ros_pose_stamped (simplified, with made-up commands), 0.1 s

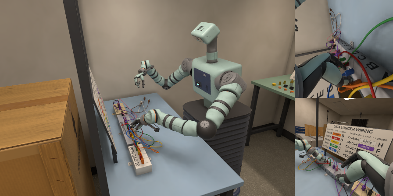R 440 -241 1059, 0 64 -77, 95 25 21, 14, tips 12 21 105, 13 58 106, 5 37 62. L 589 29 891, 75 -5 -65, 6 100 0, 14, tips 13 -20 104, 12 -58 105, 6 -36 59. Base. Camera 767 1021 1535, -26 -88 -40, -95 30 -5
right_pose: {position: {x: 0.4400, y: -0.2408, z: 1.0592}, orientation: {x: -0.546, y: -0.766, z: -0.275, w: 0.197}}
right_gripper: {position: 0.0136}
right_thumb: {thumb_x: 0.0125, thumb_y: 0.0210, thumb_z: 0.1050}
right_index: {index_x: 0.0129, index_y: 0.0578, index_z: 0.1057}
right_middle: {middle_x: 0.0054, middle_y: 0.0366, middle_z: 0.0622}
left_pose: {position: {x: 0.5889, y: 0.0293, z: 0.8906}, orientation: {x: 0.029, y: 0.909, z: -0.013, w: 0.416}}
left_gripper: {position: 0.0143}
left_thumb: {thumb_x: 0.0129, thumb_y: -0.0202, thumb_z: 0.1042}
left_index: {index_x: 0.0125, index_y: -0.0579, index_z: 0.1049}
left_middle: {middle_x: 0.0057, middle_y: -0.0362, middle_z: 0.0591}
base: {forward: 0.0000, left: 0.0000, turn_left: 0.000}

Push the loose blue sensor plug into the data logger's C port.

right_pose: {position: {x: 0.4401, y: -0.2408, z: 1.0591}, orientation: {x: -0.546, y: -0.766, z: -0.275, w: 0.197}}
right_gripper: {position: 0.0135}
right_thumb: {thumb_x: 0.0124, thumb_y: 0.0211, thumb_z: 0.1050}
right_index: {index_x: 0.0129, index_y: 0.0576, index_z: 0.1056}
right_middle: {middle_x: 0.0054, middle_y: 0.0366, middle_z: 0.0623}
left_pose: {position: {x: 0.5892, y: 0.0292, z: 0.8904}, orientation: {x: 0.029, y: 0.909, z: -0.013, w: 0.415}}
left_gripper: {position: 0.0185}
left_thumb: {thumb_x: 0.0115, thumb_y: -0.0164, thumb_z: 0.1039}
left_index: {index_x: 0.0121, index_y: -0.0589, index_z: 0.1052}
left_middle: {middle_x: 0.0057, middle_y: -0.0362, middle_z: 0.0620}
base: {forward: 0.0000, left: 0.0001, turn_left: 0.000}
